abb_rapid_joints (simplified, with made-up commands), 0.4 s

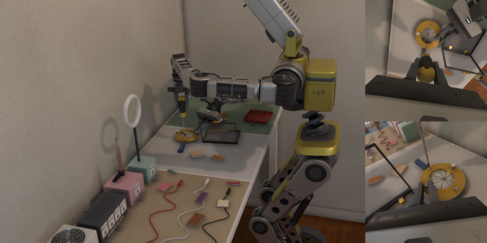R joints 23 32 -40 97 -105 43 -43, 477 -42 39, 37 79 -50, 91 -42 1, 13. L joints 93 8 -88 66 -89 93 -27, 519 15 193, 0 0 -100, -99 -11 -1, 33. Torso joints 366. Base. Camera -142 1696 949, 33 -84 -42, -94 -33 -8
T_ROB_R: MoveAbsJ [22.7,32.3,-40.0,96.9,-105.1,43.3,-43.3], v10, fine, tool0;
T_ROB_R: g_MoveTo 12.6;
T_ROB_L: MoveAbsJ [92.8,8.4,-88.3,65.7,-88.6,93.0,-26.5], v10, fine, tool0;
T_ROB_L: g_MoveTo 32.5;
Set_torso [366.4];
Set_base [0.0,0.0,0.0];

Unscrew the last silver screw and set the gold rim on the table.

T_ROB_R: MoveAbsJ [22.8,32.1,-40.5,96.2,-105.6,43.7,-42.9], v20, fine, tool0;
T_ROB_R: g_MoveTo 0.0;
T_ROB_L: MoveAbsJ [92.6,8.0,-87.8,64.5,-88.8,93.3,-78.8], v20, fine, tool0;
T_ROB_L: g_MoveTo 0.0;
Set_base [-0.3,0.0,0.0];
